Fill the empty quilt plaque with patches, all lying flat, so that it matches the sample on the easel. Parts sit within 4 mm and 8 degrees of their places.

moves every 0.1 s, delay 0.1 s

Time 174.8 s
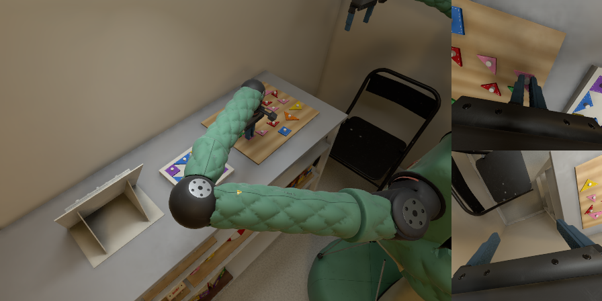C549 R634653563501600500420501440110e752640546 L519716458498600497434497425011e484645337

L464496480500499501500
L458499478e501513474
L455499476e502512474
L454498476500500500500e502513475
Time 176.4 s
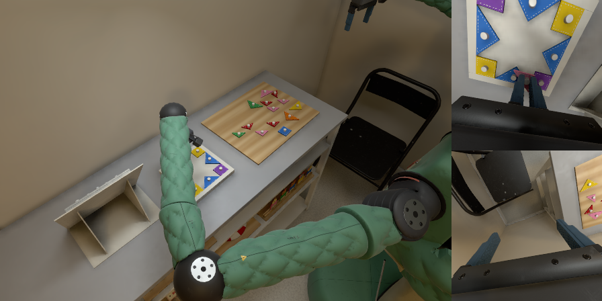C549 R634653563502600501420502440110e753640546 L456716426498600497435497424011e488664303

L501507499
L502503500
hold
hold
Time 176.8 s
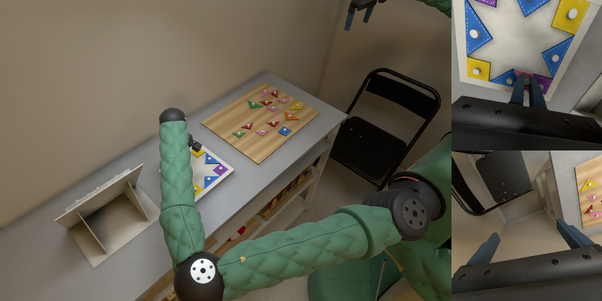C549 R634653563502600501420502440110e753640546 L455721426498600497435497424011e488665303

hold
hold
hold
L502497501
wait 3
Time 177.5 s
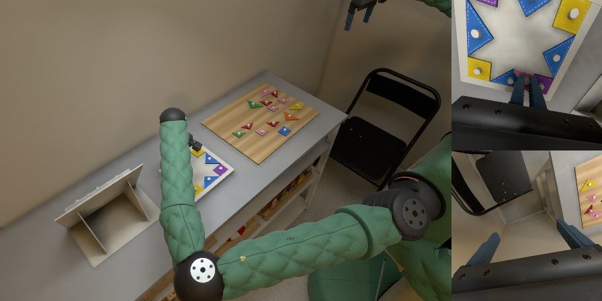C549 R634653563502600501420502440110e753640546 L455720426498600497435496424011e488665303

L502500500
L502501500
L502502499
L501503499
L501502500
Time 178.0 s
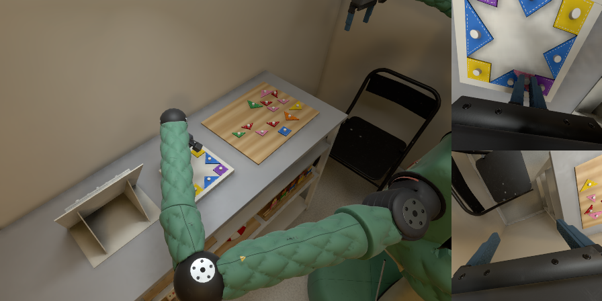C549 R634653563502600501420502440110e753640546 L456722426498600497435497424011e488665303

L501501500
hold
hold
hold
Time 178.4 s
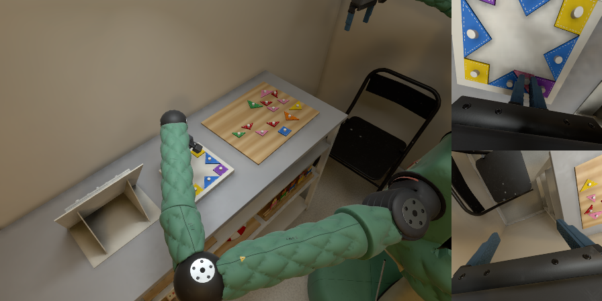C549 R634653563502600501420502440110e753640546 L456723426498600497435497424011e488665303

L501498500
L500498500
hold
L500498501500499500500
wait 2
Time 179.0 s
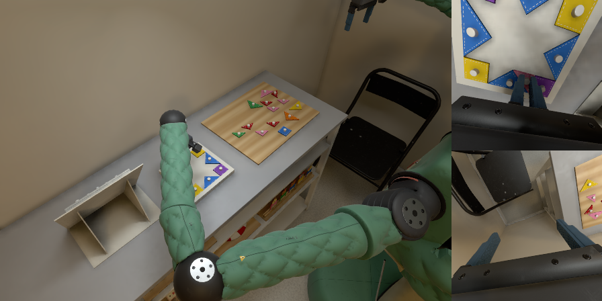C549 R634653563502600501420502440110e753640546 L455723426498600497436497423011e488665303

hold
L501498499500500500509
hold
hold
hold
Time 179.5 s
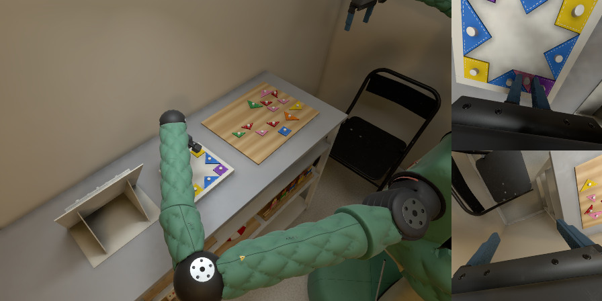C549 R634653563502600501420502440110e753640546 L455723426498600497436497423020e488665303

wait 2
L501493500
L501488500
L503481501
L505478503e498489509
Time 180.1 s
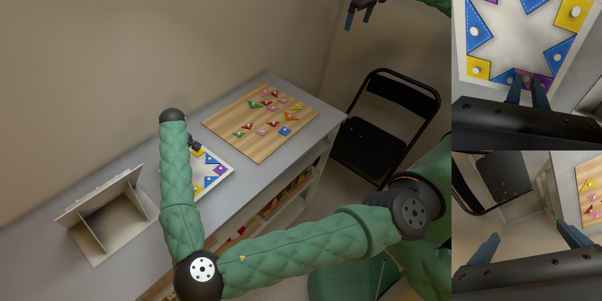C549 R634653563502600501420502440110e753640546 L455720426498600497436497423020e488665303

L510480506
L515484509
L521491512500499500500
L527496517
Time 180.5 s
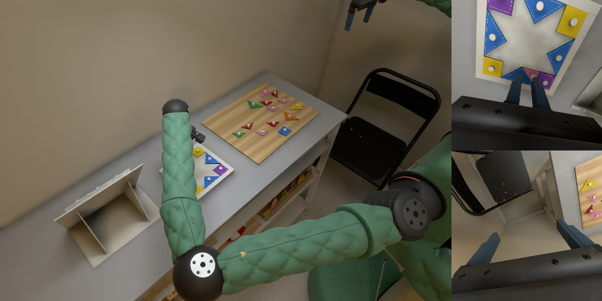C549 R634653563502600501420502440110e753639546 L459713429498600497436497423020e488662305

L534498521500498500500e495488522
L539498524500498500504e495486525
L545497528500498500500e494485529
L547498529500498499500e493485532
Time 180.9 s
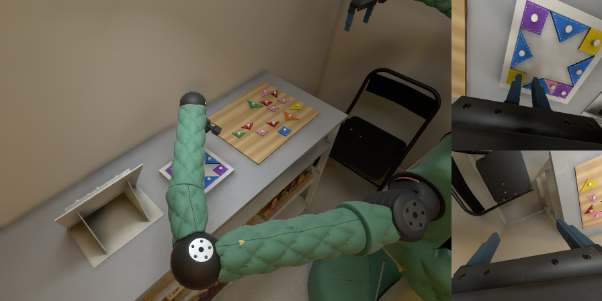C549 R634653563502600500420502440110e752640546 L473713438498600497438496422021e486658311

L547499529500498499500e494483535
L547500529500498500500e495484537
L547498529500498500500e495484539
L547497529501498500500e496484540
